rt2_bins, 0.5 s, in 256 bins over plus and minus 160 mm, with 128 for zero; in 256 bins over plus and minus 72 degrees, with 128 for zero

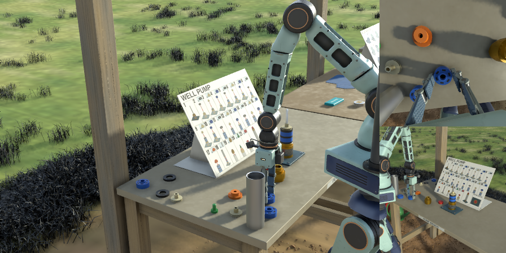R 300 225 828, 0 1 -100, 48 -88 -1, 50. Base. Camera -872 1195 1656, 81 -46 -35, -51 -86 -4

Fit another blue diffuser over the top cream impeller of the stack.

0 141 113 159 128 128 128 179 128 128 128
